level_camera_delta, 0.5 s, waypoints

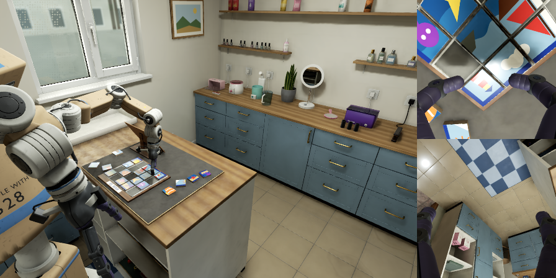R -197 426 352, 28 96 6, -20 0 98, 126, tips 0 -74 146, 0 74 147. L -293 776 1095, -9 100 -1, -9 0 100, 53, tips 0 35 133, 0 -35 134. Base. Camera 1675, 0 47 88, 100 0 0

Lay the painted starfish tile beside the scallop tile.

R500500500500500500500i500500500 L667503488511437474501t500500500i500500500 B500500500
